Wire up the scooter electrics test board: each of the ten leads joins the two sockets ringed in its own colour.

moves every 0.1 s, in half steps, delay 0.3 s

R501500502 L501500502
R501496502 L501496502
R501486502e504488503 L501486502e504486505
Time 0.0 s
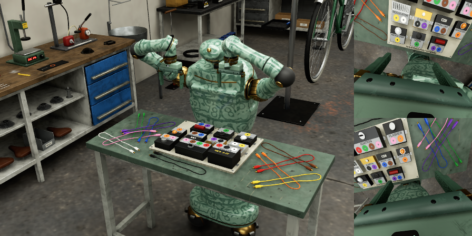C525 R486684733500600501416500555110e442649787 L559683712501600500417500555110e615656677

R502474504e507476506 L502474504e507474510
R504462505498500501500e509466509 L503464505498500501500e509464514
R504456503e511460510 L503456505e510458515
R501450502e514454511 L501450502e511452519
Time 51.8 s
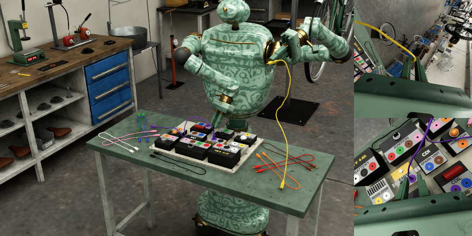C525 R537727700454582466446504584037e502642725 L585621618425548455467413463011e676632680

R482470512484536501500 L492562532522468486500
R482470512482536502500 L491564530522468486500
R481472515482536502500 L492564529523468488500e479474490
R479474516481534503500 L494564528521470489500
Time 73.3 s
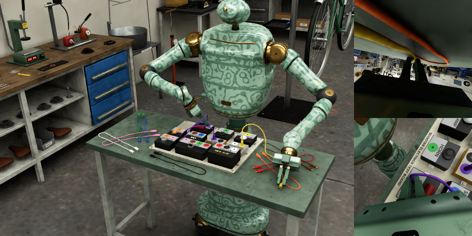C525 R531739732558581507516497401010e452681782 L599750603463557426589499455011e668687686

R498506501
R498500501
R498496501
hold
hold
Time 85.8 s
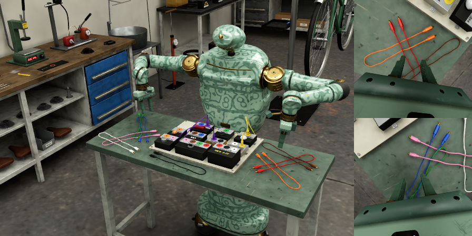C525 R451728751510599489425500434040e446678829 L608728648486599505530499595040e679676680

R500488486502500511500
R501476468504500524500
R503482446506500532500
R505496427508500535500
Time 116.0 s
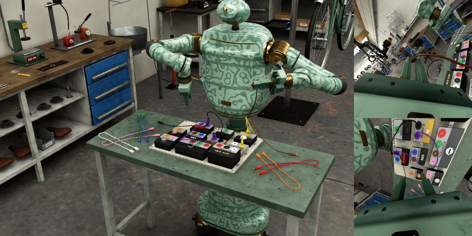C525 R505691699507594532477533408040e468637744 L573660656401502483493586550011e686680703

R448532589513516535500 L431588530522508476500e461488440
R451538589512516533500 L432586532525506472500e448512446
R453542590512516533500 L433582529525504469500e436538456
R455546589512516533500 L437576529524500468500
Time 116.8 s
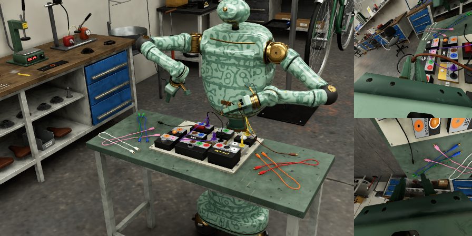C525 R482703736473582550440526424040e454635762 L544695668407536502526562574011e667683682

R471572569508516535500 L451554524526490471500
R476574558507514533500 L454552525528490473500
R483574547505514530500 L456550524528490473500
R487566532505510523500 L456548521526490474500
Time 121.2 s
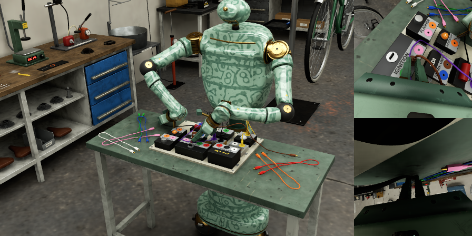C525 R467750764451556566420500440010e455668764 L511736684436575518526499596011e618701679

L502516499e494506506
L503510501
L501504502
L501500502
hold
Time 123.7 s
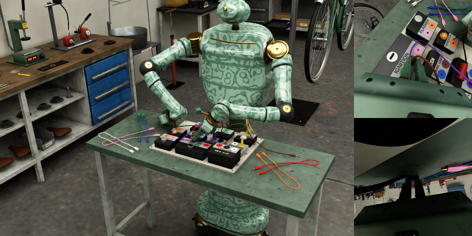C525 R467750764451556567420500441010e455668764 L512734684438576518526498596011e617701678

hold
hold
hold
L500514500
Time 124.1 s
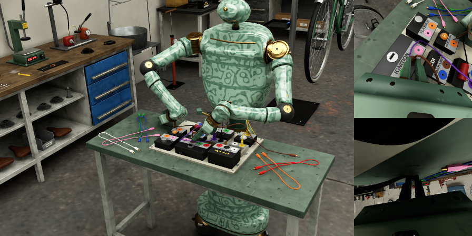C525 R467750764451556566420500440010e455668764 L511735684436575518526499596011e618701679

L501506502
L501500502
L501496502
hold
hold
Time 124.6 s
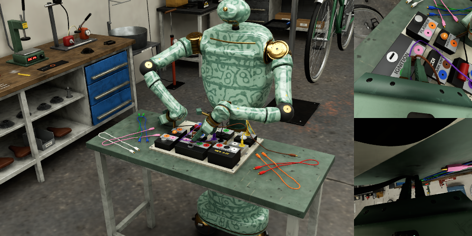C525 R467750764451556567420500441010e455668764 L511735684437576518526499596011e617701679

L498496501500500500510
L498496501500500500509
L500498500
hold
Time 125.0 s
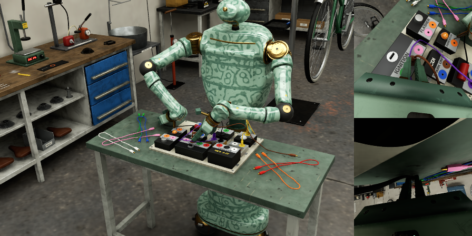C525 R467750764451556567420500441010e455668764 L511735684438577518526498597011e617701678

R500500500 L503492501
R500484500 L507478500
R506462494496500493500 L519462497501500497500
R516442485492500488500 L536452493501500490500
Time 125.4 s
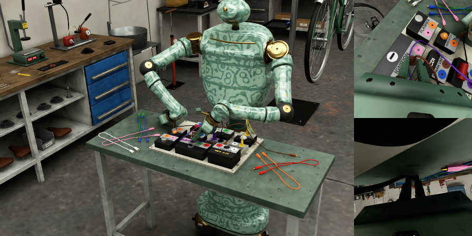C525 R467750764451556567420500441010e455668764 L512734684438577518526498597020e617701678

R528432470490500480500 L552448492500500481520
R537428454487498473500 L566454491498500471500
R547430441484496468500 L579464489498498463500
R554438432481496467500 L585470488498498461500
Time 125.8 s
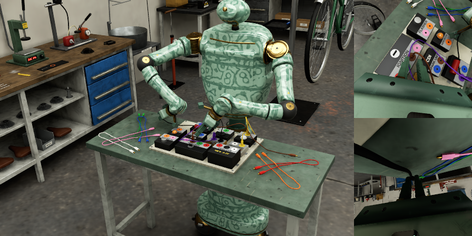C525 R469741762455563563420503440010e452662766 L517726682442579518526497597020e619697675

R559448426481496467500 L587478487498500461500
R563454421479496468500 L588484486497500462500
R565458417479496468500 L593486485496498460500
R567464416478494469500 L596490486496498460500
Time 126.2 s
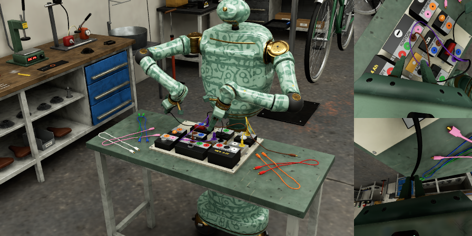C525 R479727749470579554423513437010e450654768 L533718680463592515523493597040e624684666

R568470413478494469500 L593494485496498460500
R568474413478494469500 L593496485497498462500
R568478410476494470500 L593498485496498460500e523462492
R570482409474494471500 L594500487496498460500
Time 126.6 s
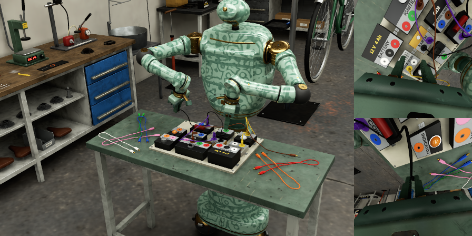C525 R493718731487591540430520432010e452652763 L553716676490599511520491598040e629672661

R572484408473494470500 L593504485496498460500
R572486408472494471500 L595506484494498461500
R572492406473494472500 L593508485493498459500
R571496407471494474500 L593510485491498460500
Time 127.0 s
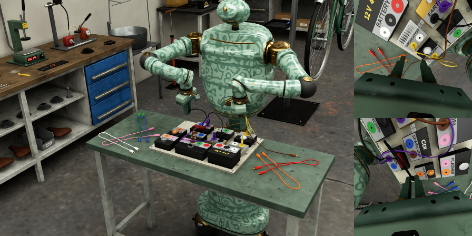C525 R507713712506597524438522425010e457656756 L572715673517598507516490598040e634663659

R571500407469494475500 L590514485492498462500
R571504407469494475500 L588518486492498462500
R572510406469494475500 L588522486491498460500
R571516407469494477500 L586528485489498462500e496480498
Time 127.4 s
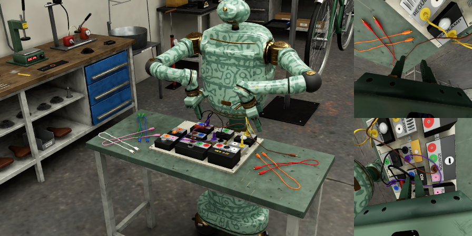C525 R522712692525597505445518418010e465662748 L592717669543590502512492599040e639656659

R566524410469496477500 L581534486489498462500e488486496
R559532419470496479500 L574538485489500462500
R549540432475498483500 L563544490492500465500
R537542450482500490500 L545548492493500474500
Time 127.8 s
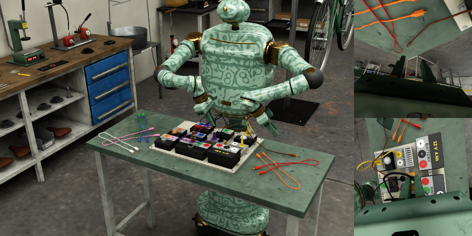C525 R537714672542590487452509413010e475670742 L610722666565576497509496599040e641653659

R524540468491500497500 L528544496495500484500
R515534483 L516536499497500492500
R507522493 L506522501
R503512498 L500512500
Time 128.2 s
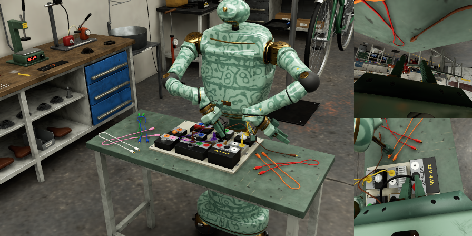C525 R546721659551582474454501411010e485679739 L622732664581559493508500600040e636656659

R500506500
R500504500
L501500502
hold
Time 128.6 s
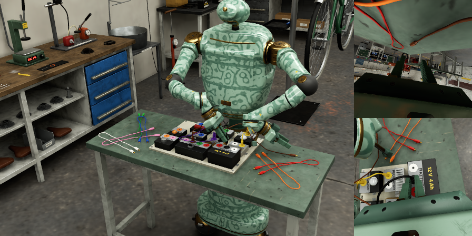C525 R548726658551582474454500411010e489681738 L623736664582557493508500600040e635660659

hold
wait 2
R501504502 L513510499500500500489
R501508502 L524522496
R501512502 L526534495
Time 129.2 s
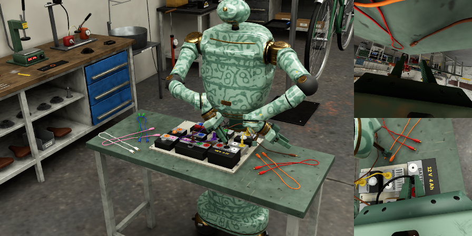C525 R548726658551582474454500411010e490681738 L623736664582557493509500600040e635661659

R501514502 L521542496
R498516501 L513542499
R498514501 L507538500e505534511
L502528499
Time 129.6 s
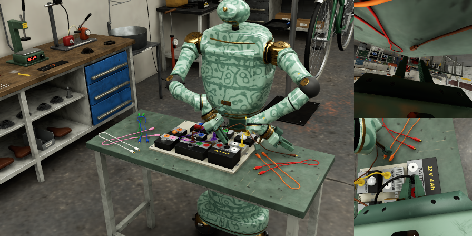C525 R548728658551582474454500411010e490682738 L627742663582557493508500600029e638664660

L502518499
L500508500
hold
hold
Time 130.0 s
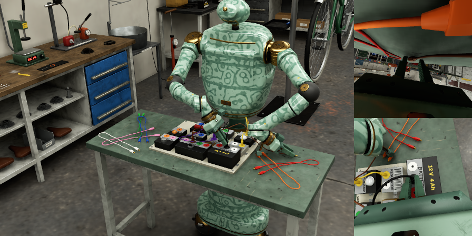C525 R548729658552581473455500411010e490683738 L629749663582557493508500600029e639670662

L500504500498500501471
hold
hold
hold
hold
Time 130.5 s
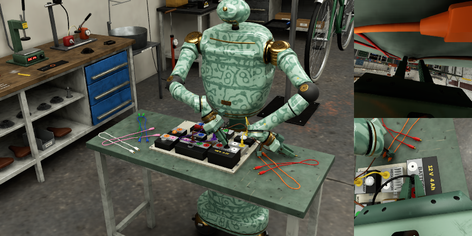C525 R548729658552581473455499411010e490683738 L629749664582557494508499600018e639671662

hold
hold
hold
R500514500
R500520500
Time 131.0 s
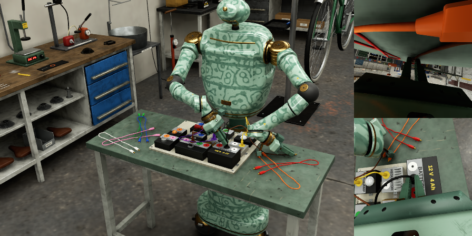C525 R548729658552581473454499411010e490683738 L629749663582556493508500600010e638671662

R498522501
R498526501
hold
R498520501
hold
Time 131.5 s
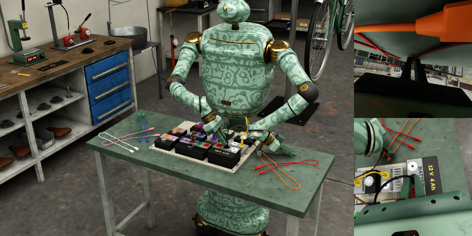C525 R548730658552581473454499411010e491684739 L629749663582556493508500600010e638671662

hold
R499512503
R499506503
R499500503
R499496503
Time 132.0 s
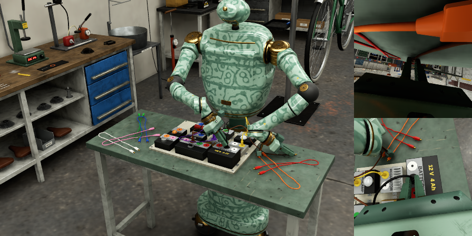C525 R548731658552581473455499411010e491684739 L629749663582557493508500600010e638671662

hold
hold
R499496503502500499510
hold
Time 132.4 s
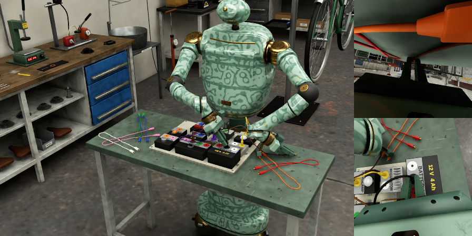C525 R548731658551582473454499411010e491683738 L629749663582556494508499600010e638671662

hold
L501504497
R497492499 L501496497
R493478504 L499480498
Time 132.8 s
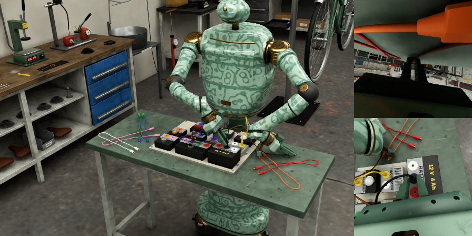C525 R548730658551582474454500411020e490683739 L629749663582556493509500600010e638671662

R485462510503502501500 L495458503502500506500
R475446521507506500500 L487440509504502514500
R468440528516512502520 L473428513507504522500
R460440533524520501500 L455422519509506528500
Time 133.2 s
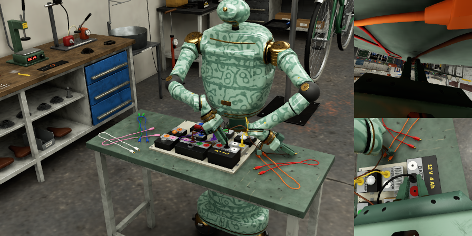C525 R547727659551582474454501411020e489682739 L628747663581558493509500600010e639669662

R455446537529524500500 L441424526509506532500
R449450543529526500500 L428428532511508536500
R447456546529524500500 L419438536513508535500
R443458549532524501500 L411446539511506536500e485488495
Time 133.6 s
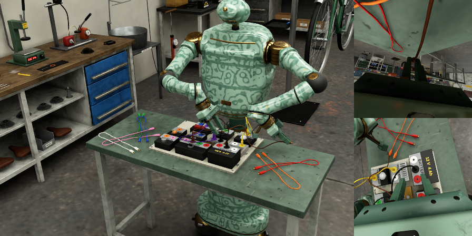C525 R539715664548585479444511418040e481676740 L621731666569572493512497599010e646659661

R442464550532524501500 L406456542511506536500
R443468551530524502500 L402464544511508536500
R442472554530526502500 L398470545511508536500
R440476555530526502500 L395476547510506537500
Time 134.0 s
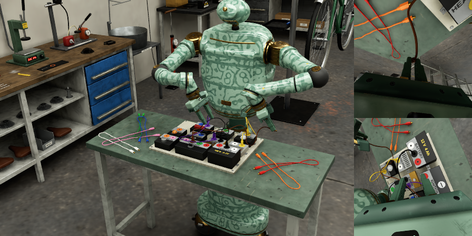C525 R528706674544589489430527433040e473669743 L604719673548587496519494598010e646652661

R439480556531524499500e467488531 L395482547511506538500
R439484556531524499500 L395486547512508537500
R439488556530524502500 L393492548512508537500
R439488556530526502500 L391496549511508538500e451546501
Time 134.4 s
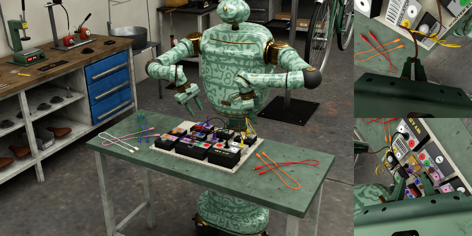C525 R515700685542591500419538455040e464664749 L582713682524597501525493596010e638652659

R439492556532526501500 L393502548511506538500e449554507
R439496556532524501500 L393508548511506538500e454560511
R439498556530524502500 L393514548511508538500e453568516
R439502556529524500500 L395520547511508538500e458576523
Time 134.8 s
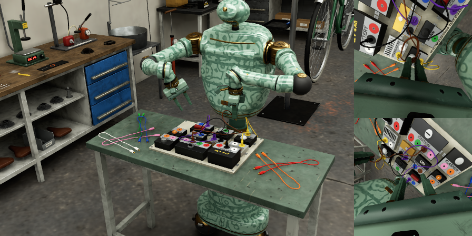C525 R502697697543590511413544479040e457661757 L560712692499600508533493594010e628659658

R442506557529524500500 L399528546511506538500e465582530
R440506555530526502500 L402536544511506538500e470586538
R442510554530526502500 L411546539510506537500e480590546
R442514554529524500500 L420554535508506535500
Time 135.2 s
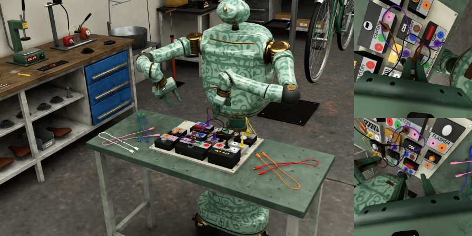C525 R489697709546586523411546506040e452659766 L538715702473595517540495592010e618672661

R442520554529524500500 L438560529507504529500
R444524553530524502500 L458558520505502518500
R447528551530524502500 L476550511
R449532550530524502500 L487538506500500504500
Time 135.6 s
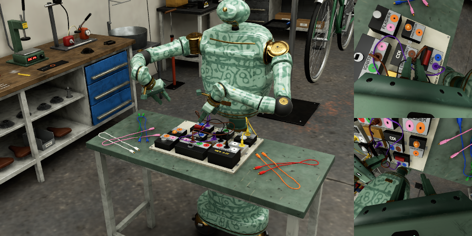C525 R476700720550580532415541532040e448657774 L520725710452584525545499589010e613689670

R451538549530524502500 L493524504
R453544545530526502500 L499514503500500500500
R457550540528526503500
R461556535527524501500 L500502500
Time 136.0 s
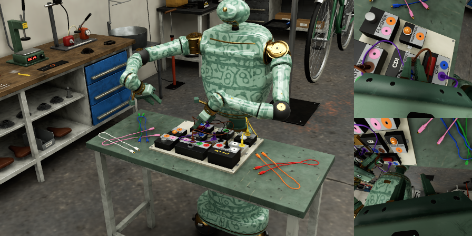C525 R465706731556573539422531555040e446657780 L515734712447580527546500589010e612698676

R467562531529524500500
R474568526530524502500
R481568519525522503500
R489564512521518503500
